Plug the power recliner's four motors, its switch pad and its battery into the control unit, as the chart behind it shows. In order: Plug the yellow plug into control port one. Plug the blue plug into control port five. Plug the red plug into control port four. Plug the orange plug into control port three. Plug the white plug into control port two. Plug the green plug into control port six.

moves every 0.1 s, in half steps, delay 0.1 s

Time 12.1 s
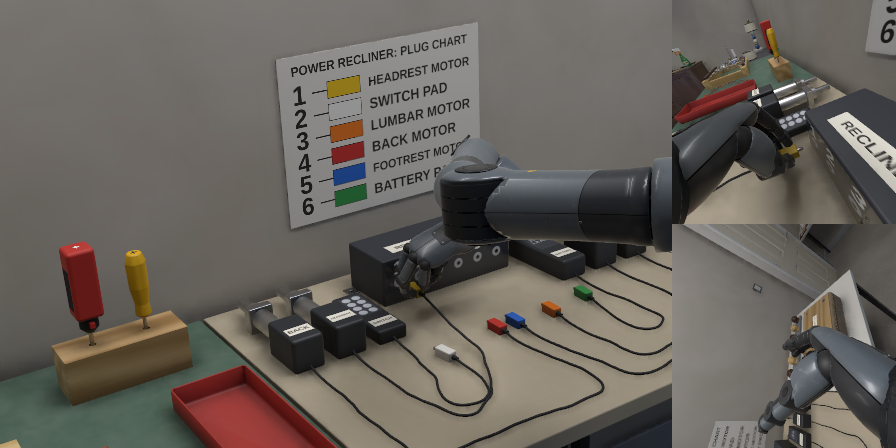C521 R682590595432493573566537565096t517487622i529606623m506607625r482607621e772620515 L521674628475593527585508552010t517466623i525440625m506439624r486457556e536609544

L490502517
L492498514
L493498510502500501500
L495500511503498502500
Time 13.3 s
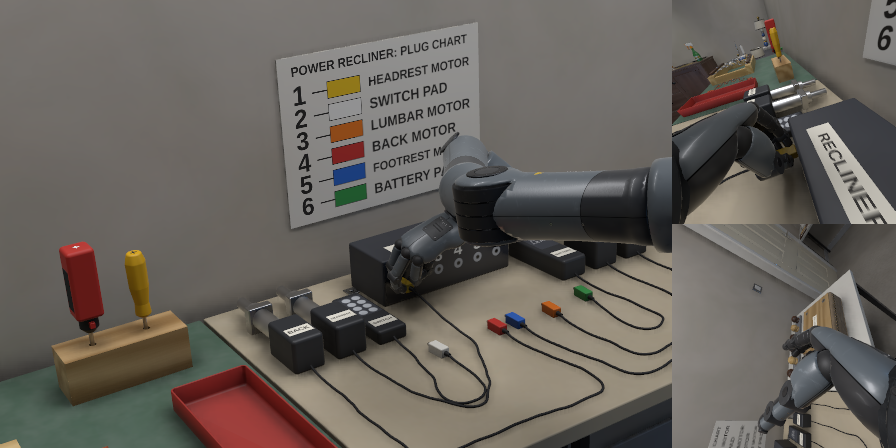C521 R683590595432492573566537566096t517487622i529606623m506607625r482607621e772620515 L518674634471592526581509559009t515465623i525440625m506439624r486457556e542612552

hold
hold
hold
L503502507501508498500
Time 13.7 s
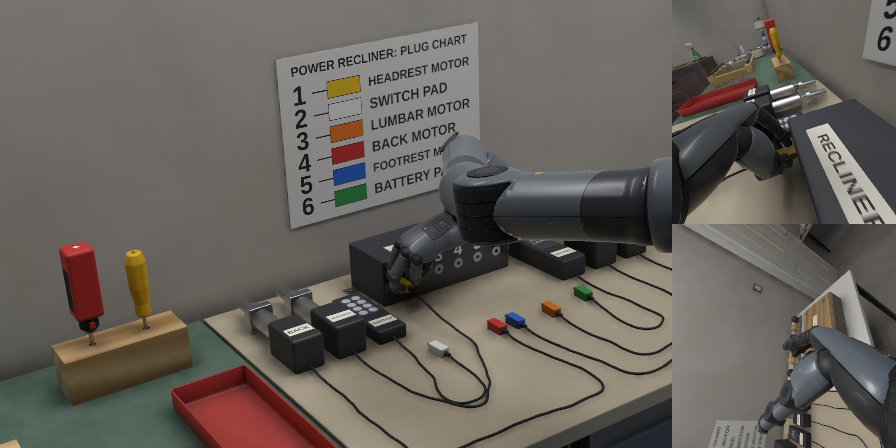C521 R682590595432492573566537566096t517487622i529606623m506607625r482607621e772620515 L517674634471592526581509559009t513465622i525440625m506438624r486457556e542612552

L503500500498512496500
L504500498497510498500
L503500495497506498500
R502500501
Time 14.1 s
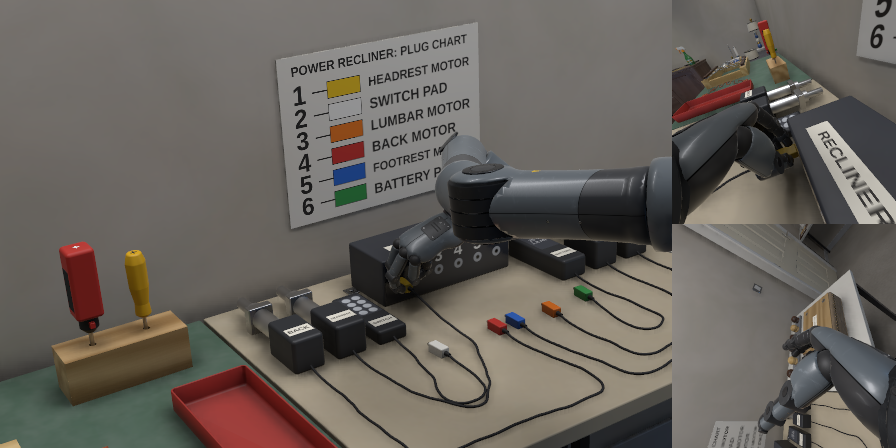C521 R683590596432493573566537565096t517487622i529606623m506607625r482607621e773620515 L517674634474593526584509553010t515465623i525439625m506439624r486457556e540610550

hold
R500500500 L504500498
hold
L501498498500500500500 B500500500
hold
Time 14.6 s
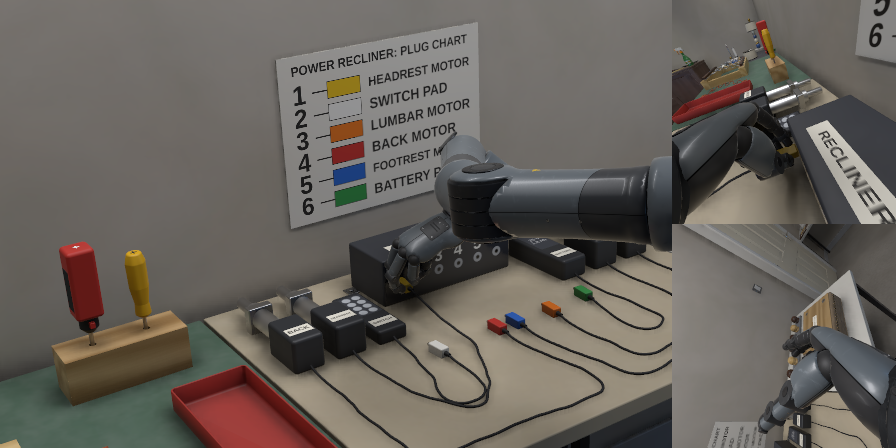C521 R682590596432493573566537565096t517487622i529606623m506607625r482607621e772620515 L517674634474593526584508553010t515465623i525440625m506439624r486457556e540610550

hold
hold
L500498500
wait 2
Lt505461479m500519491
Lt505463480i498521491m500518491
Lt502481493i499510496m500509496
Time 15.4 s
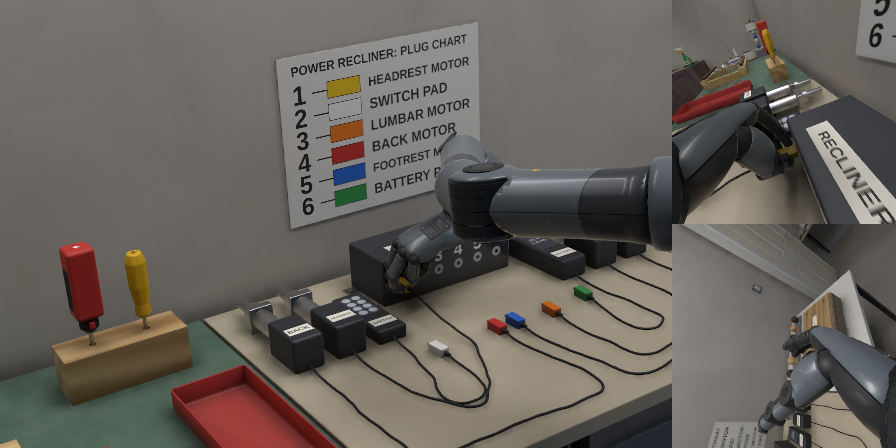C521 R683590596432493573566537565096t517487622i529606623m506607625r482607621e772620515 L517674634474593526584509553010t515465623i525440625m506439624r486457556e540610550

Lt501500500i500499500m500501500
L501500498t501501500m500499500
Lt500501500i500499500m500499500
Lt500501500i500498500m500498500
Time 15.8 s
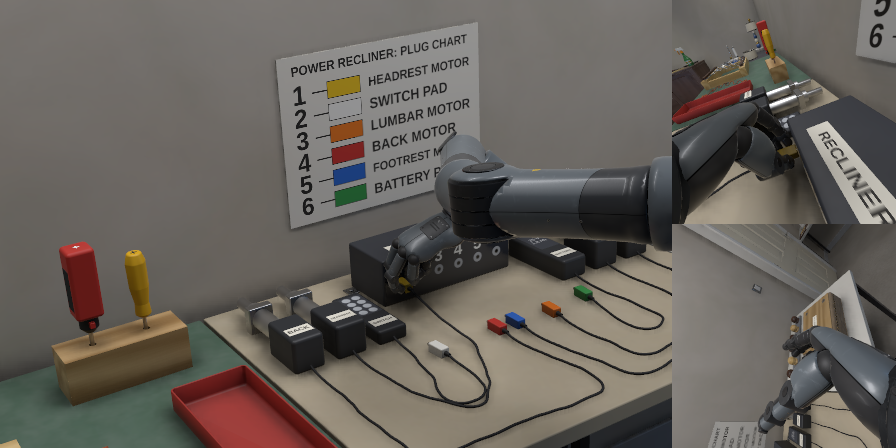C521 R683590596432493573566537565096t517487622i529606623m506607625r482607621e772620515 L517674634474593526584509553014t515468623i525438625m506437625r486457556e540610550

Lt500502500i500497500m500497500
hold
Li500499500m500500499
L503492495t501502500m500502500r500502504
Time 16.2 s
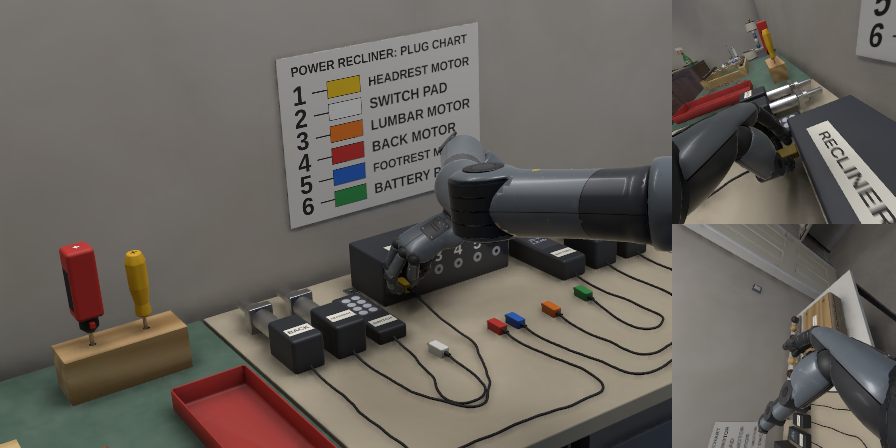C521 R683590596432493573566537565096t517487622i529606623m506607625r482607621e772620515 L517674634474593526584509553019t515469623i525435625m506434624r486457556e540610550

L511484488m500501500r500503506
L527476475r500502507
L547470462500502500500r500501506
L566470451t501500500r500500504
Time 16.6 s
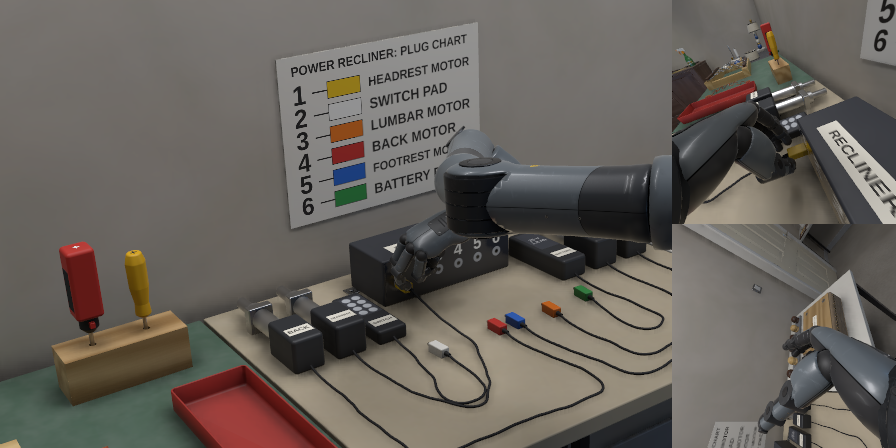C521 R682590596432493573566537565096t517487622i529606623m506607625r482607621e772620515 L521670630474593526584508553020t516471623i525435625m506435624r487460563e538608548

L579480443502502501500r500500503
L586490441503504502500
L588498442502504501500
L589504443502504501500
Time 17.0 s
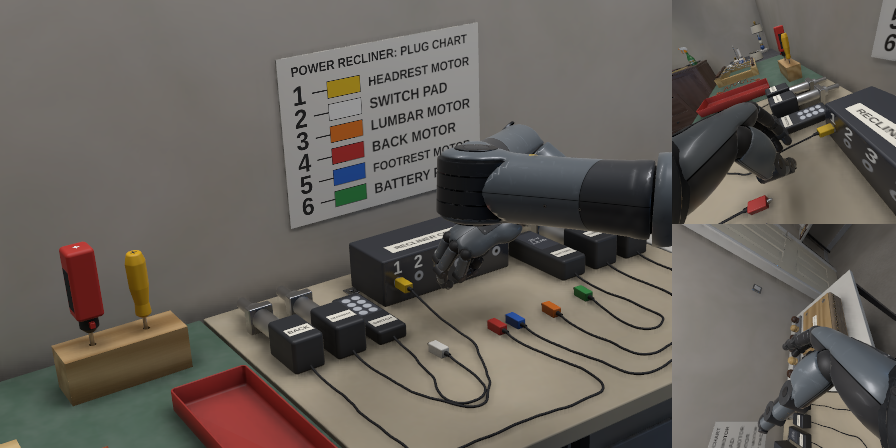C521 R683590596432493573566537565096t517487622i529606623m506607625r482607621e772620515 L539667618474592529586508551020t517471623i525435625m506435624r487460566e535601542

L589510443502504501500
L583518448502504501500e505506513
L574524454502502501500e511506522
L556524466e511506522
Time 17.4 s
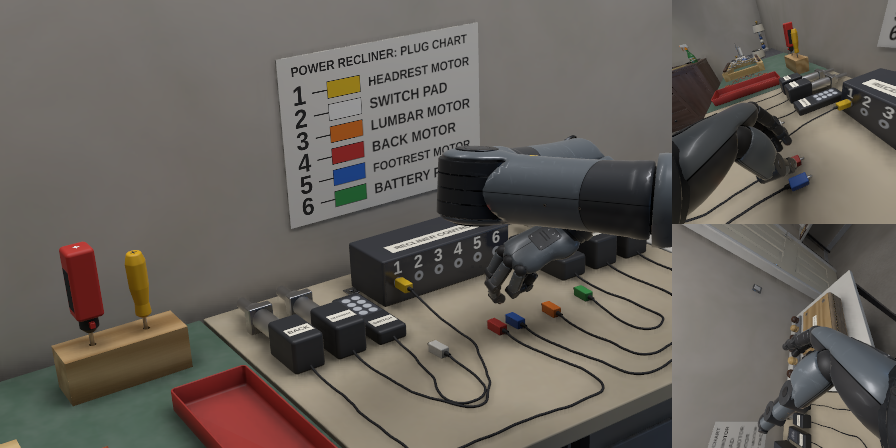C521 R683590596432493573566537565096t517487622i529606623m506607625r482607621e772620516 L559670605474591532587508548020t517471623i525435625m506435624r487460566e536602544

L534524480e508512516
R498500499 L517520490e504514508
L506512495e502506504
L503506500
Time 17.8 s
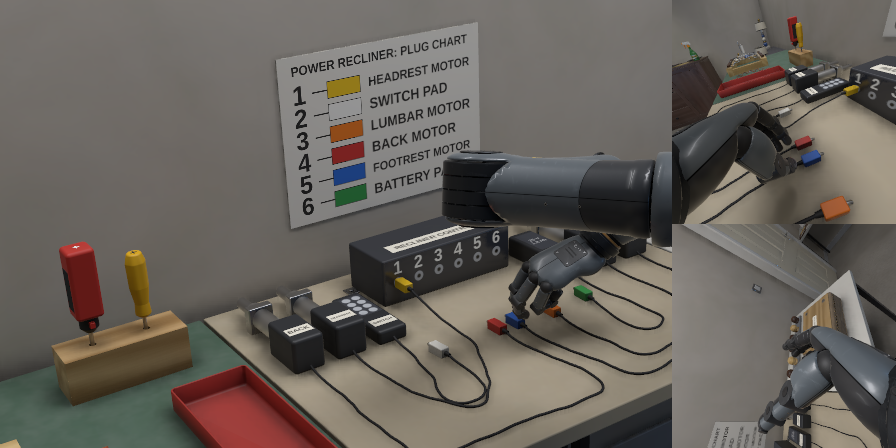C521 R682590596432493573566537565096t517487622i529606623m506607625r482607621e772620516 L564674602474591532587508548020t517471623i525435625m506435624r487460566e537604546

hold
L500500500
hold
hold
L495500507498500499500
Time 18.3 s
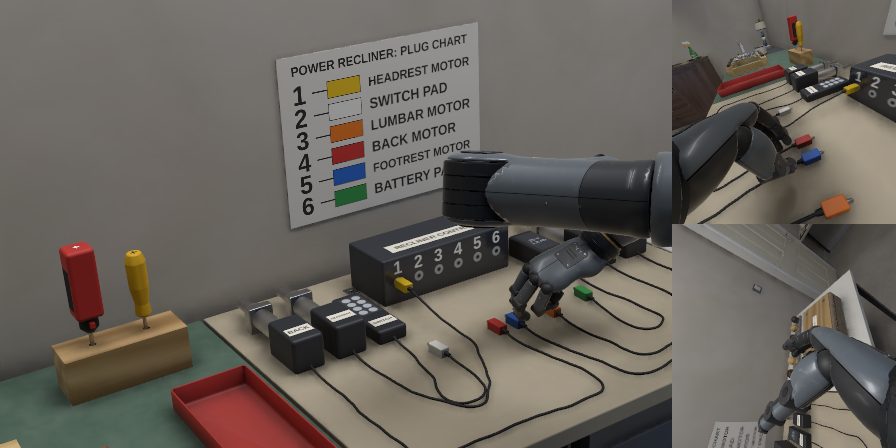C521 R682590596432493573566537565096t517487622i529606623m506607625r482607621e772620516 L564674602474591532587508548020t517471623i525435625m506435624r487460566e537604547

L491502516494500498500
L488504528492500497500
L485510536489498495500
L485514531492498494500
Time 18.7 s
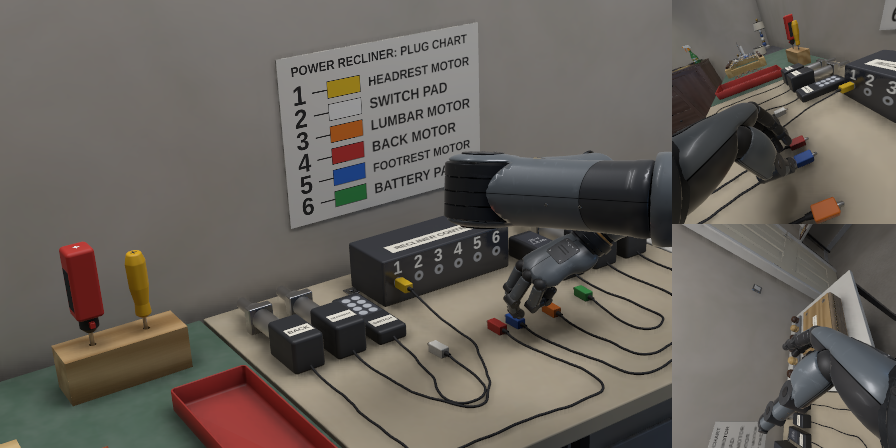C521 R682590596432493573566537565096t517487622i529606623m506607625r482607621e772620516 L561676607476593526587509549020t517471623i525435625m506435624r487460566e538606548

L491514520497500498500
L496514509
L502512504
L508510503
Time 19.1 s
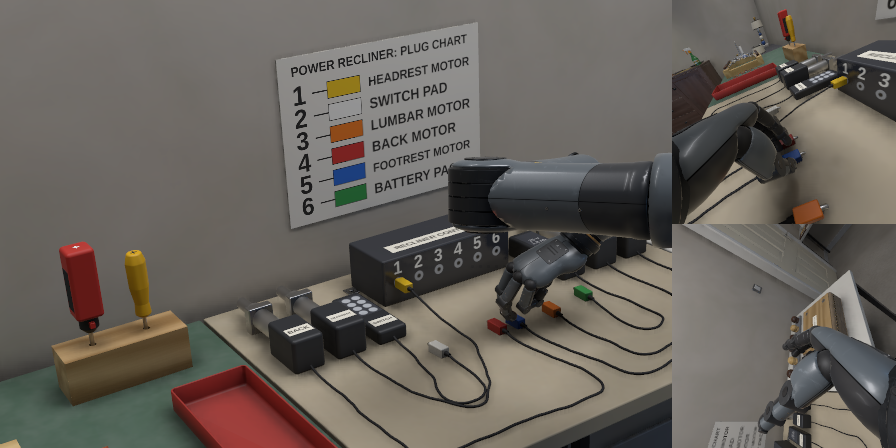C521 R682590596432493573566537565096t517487622i529606623m506607625r482607621e772620516 L561679610477594525587509548020t517471623i525435625m506435624r487460566e540608550

L513508506
L511508508e510502514
L508510506e508496513
L505512503
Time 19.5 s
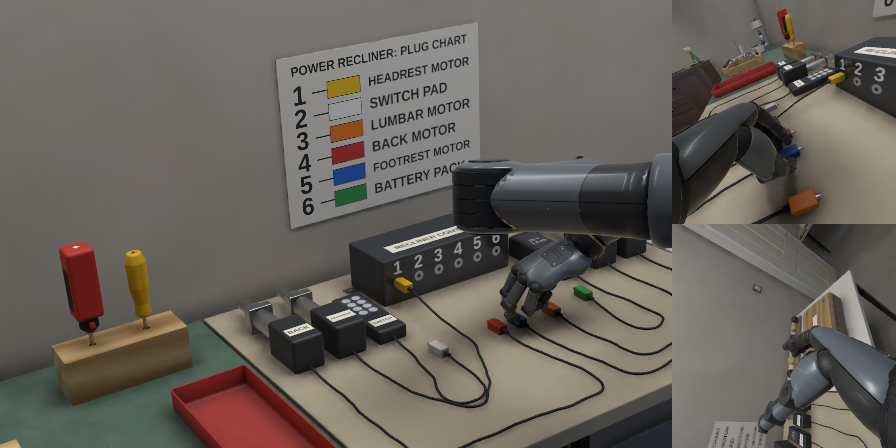C521 R682590596432493573566537565096t517487622i529606623m506607625r482607621e772620516 L563681612476594525587509548020t517471623i525435625m506435624r487460566e541609552

L502512501
hold
L500502497
hold
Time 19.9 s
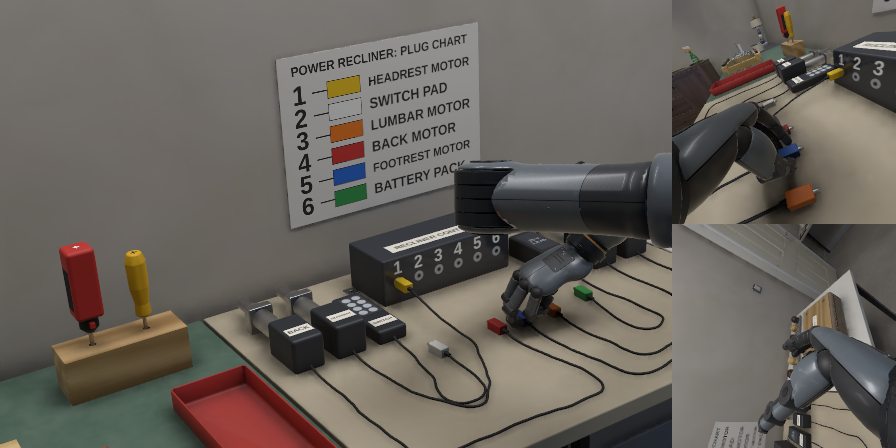C521 R682590596432493573566537565096t517487622i529606623m506607625r482607621e772620516 L563682612477594525587509548020t517471623i525435625m506435624r487460566e542610553

L500500500
Li500501500
Lt500496500i499506500m500504500
hold
Lt500496500i499506499m500504500
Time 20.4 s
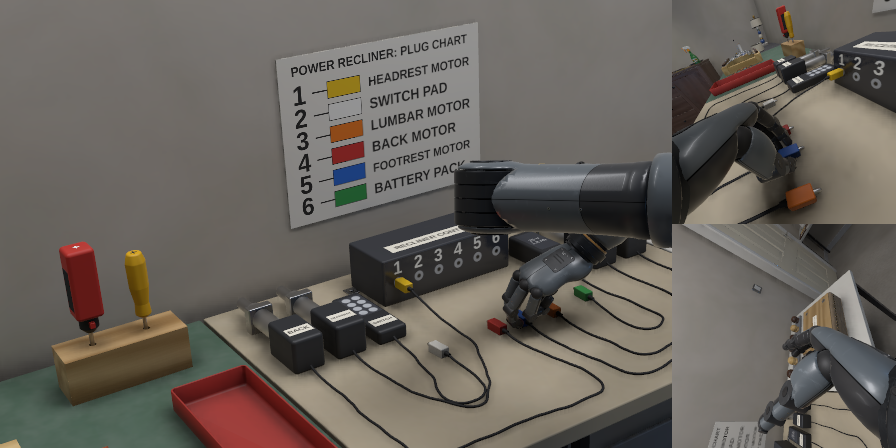C521 R682590596432493573566537565096t517487622i529606623m506607625r482607621e772620516 L563682612477594525587509548015t517469623i525439625m506438624r487460566e541610553

Lt500501500i500501499m500502500
Lt502484495i499509497m500507497r500500499
Lt504468486i499516493m500514493r500500497
Lt506459479i498522491m500518490
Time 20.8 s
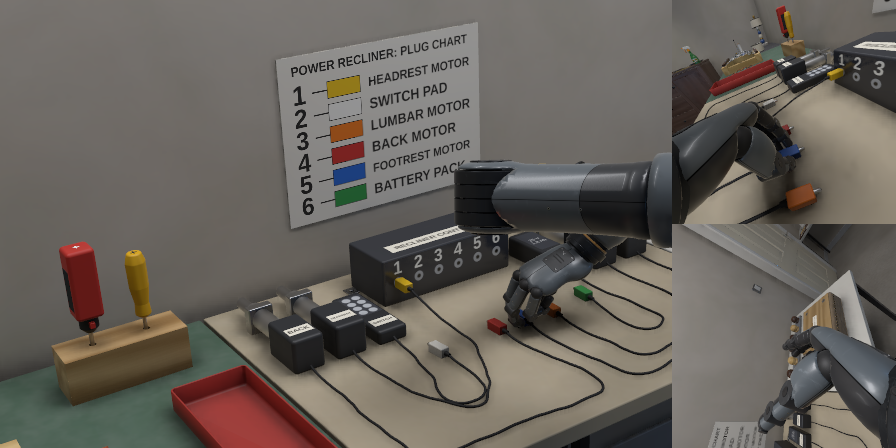C521 R682590596432493573566537565096t517487622i529606623m506607625r482607621e772620516 L563682612477594525587509548011t517468623i525441624m506440624r487460566e541610553

Lt506461480r500500497
L500492500m500518491r500500497
L500480503t506462480i498522490r500500497
L501464513t505468485i498519492m500515493r500500497
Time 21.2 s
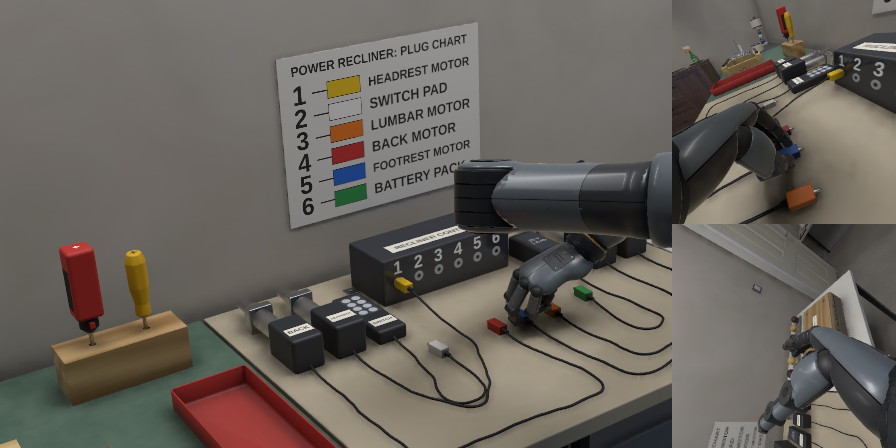C521 R682590596432493573566537565096t517487622i529606623m506607625r482607621e772620516 L563681612477594525587509548010t517466623i525441625m506440624r487460562e541609552

L502448528t504473488i499516493m500513494r500500497e507470515
L500446552502498501500e514474525
L499460575r500499498e528484540
L498484589t505470487i499517493e537502545
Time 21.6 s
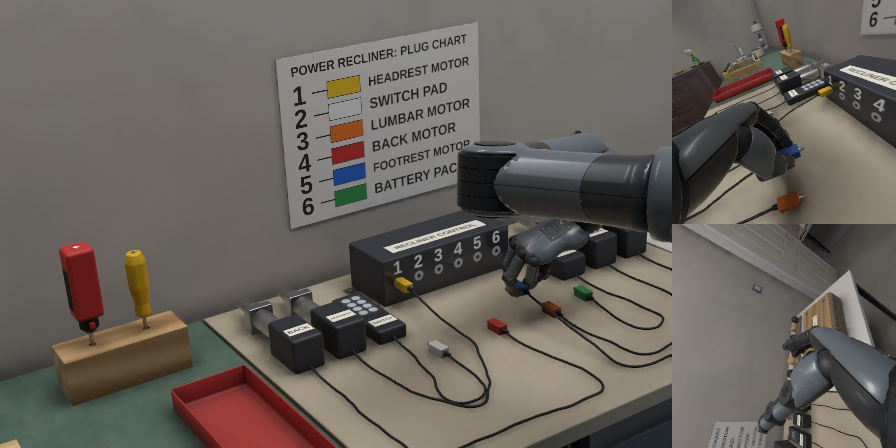C521 R682590596432493573566537565096t517487622i529606623m506607625r482607621e772620516 L563670623476594525587509549010t516467623i525441624m506440624r487460558e545604558

L494504596503498500500t504472488i499516494r500499499e546516549
L487520584t505469486i499518493m500515493r500499499e541524539
L482526571t506465483i498520492m500517492r500499499
L481520551t506462480i498523490m500518490r500498499
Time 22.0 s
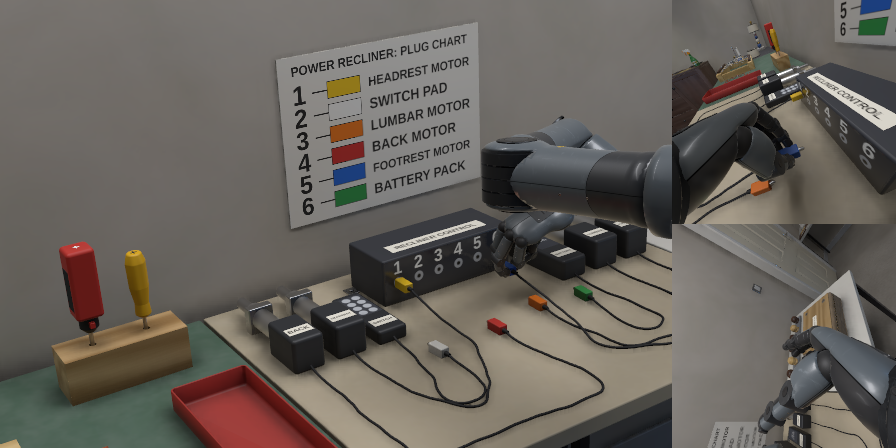C521 R682590596432493573566537565096t517487622i529606623m506607625r482607621e772620516 L560673641476594525586509550010t517466623i525441625m506440624r487458557e554608567

L485510531
L490504517i498522490
L494500508t506465483i498520491m500516492
L497500505t505471487i499517493m500513494
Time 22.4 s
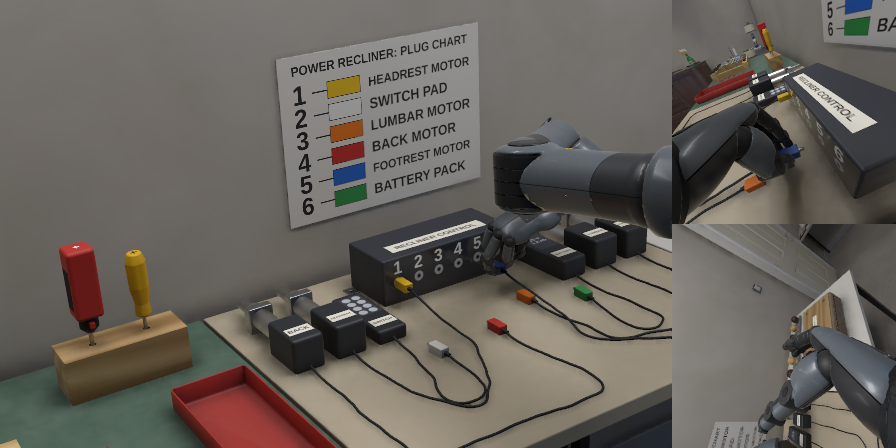C521 R682590596432493573566537565096t517487622i529606623m506607625r482607621e772620516 L558675646476594526586509550010t516466623i525441625m506440624r486457556e557609569

L499500502502502501500t505472488i499516493m500512494
hold
Lt504472488
hold
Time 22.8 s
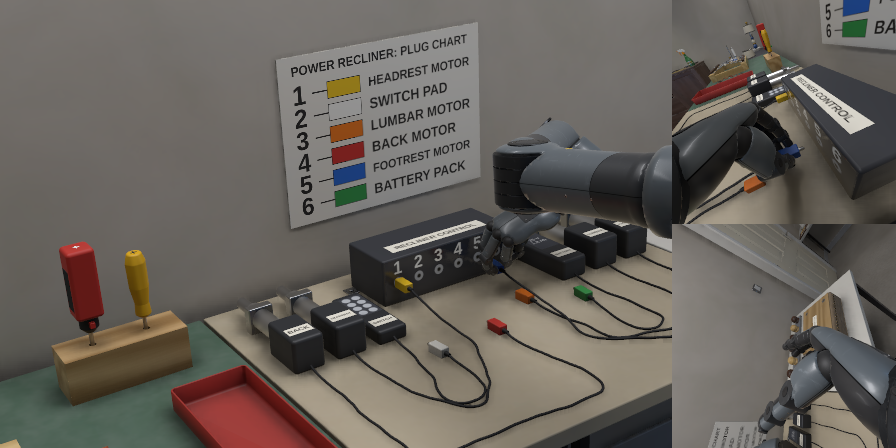C521 R682590596432493573566537565096t517487622i529606623m506607625r482607621e772620516 L558674646475593527587509549010t517467623i525441625m506440624r486457556e557609569

L498500506500496500500
L494498515500492500500
L492498521500492500500
L491500520
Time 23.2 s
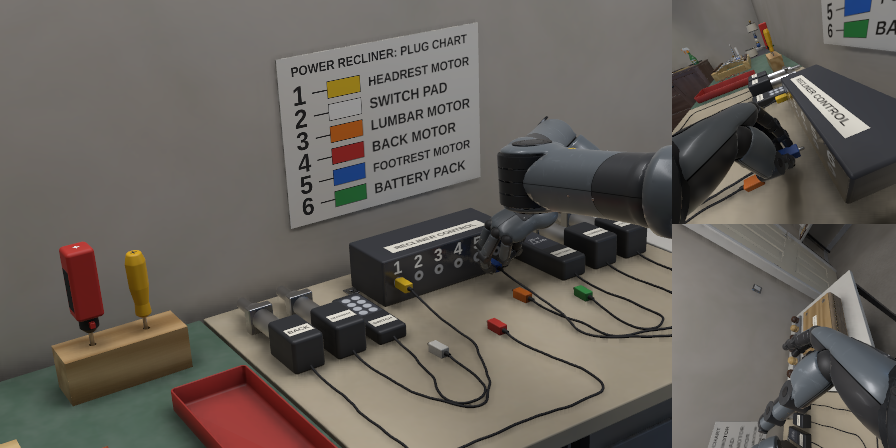C521 R682590596432493573566537565096t517487622i529606623m506607625r482607621e772620516 L556674649474593525584509553010t517467623i525441625m506440624r486457556e560610571

L492500514
L494498513
L495500511503498500500
L496502512503496502500
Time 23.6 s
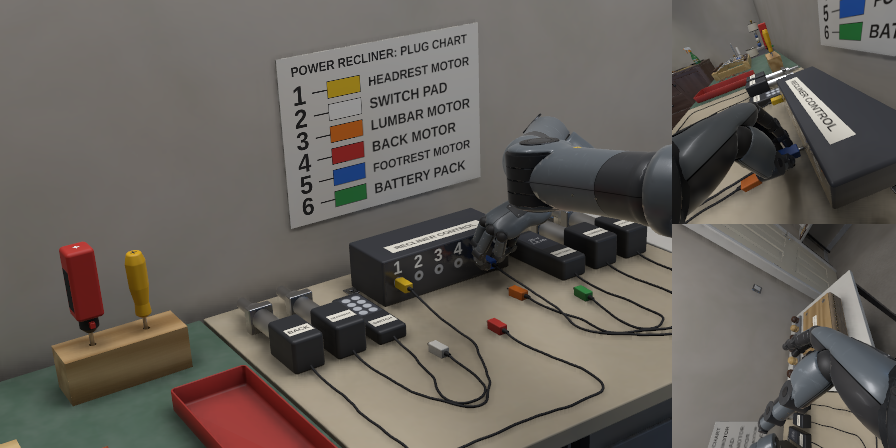C521 R682590596432493573566537565096t517487622i529606623m506607625r482607621e772620516 L555674652474593526584508554010t517467623i525441625m506440624r486457556e562610573

L498502513503494502500
L497502515503494502500t505471487i499517493m500514493
L496502517504494501500t506467484i498520492m500516492
L494502515t507464482i498522491m500517491
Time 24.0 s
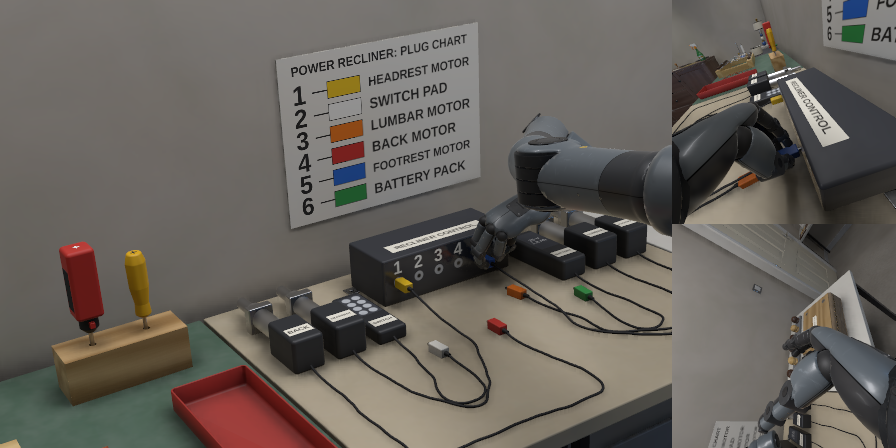C521 R683590595432493573566537565096t517487622i529606623m506607625r482607621e772620516 L555674654472592526581509558010t516466623i525440625m506440624r486457556e566611575

L493504517t507462480i498523490m500518490
L495504518
R499502504 L497504515502502501500
hold
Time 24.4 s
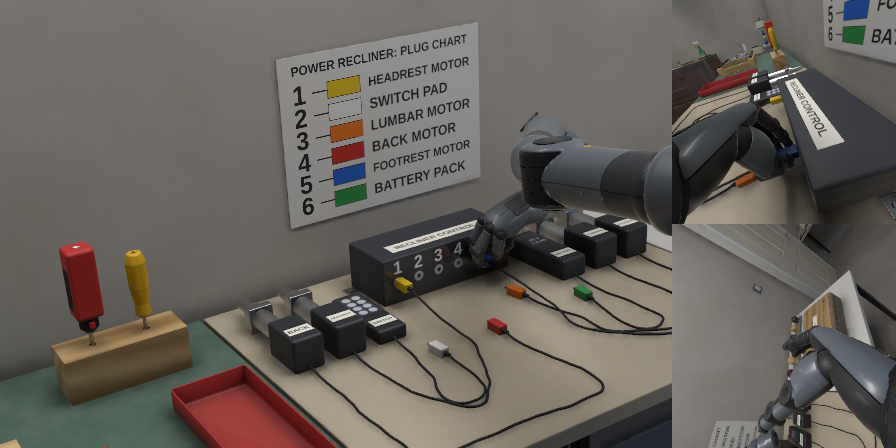C521 R683590595432493573566537565096t517487622i529606623m506607625r482607621e772620516 L554674655471592526580509559009t515466622i525440625m506439624r486457556e567611576

hold
hold
L499502504500506497500
L500502497497510498500
L501500496497508498500
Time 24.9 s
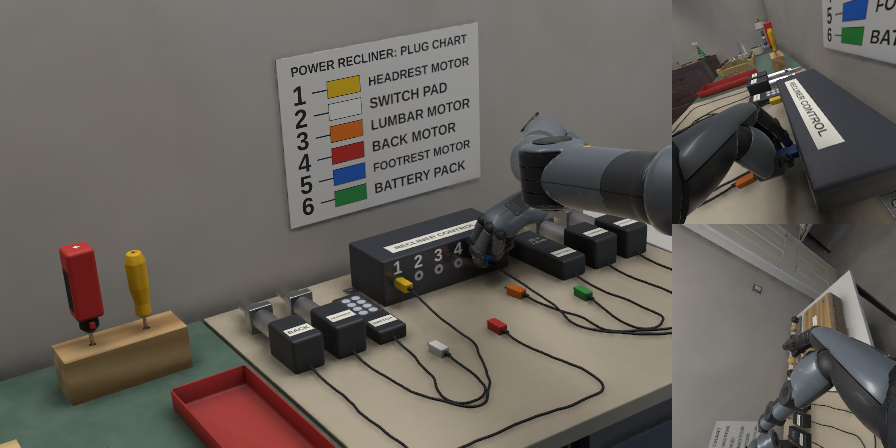C521 R683590595432493573566537565096t517487622i529606623m506607625r482607621e773620515 L554674655472592526582509557010t516466623i525440625m506439624r486457556e565611575

L502500494497506498500
R500500500 L502500494
hold
hold
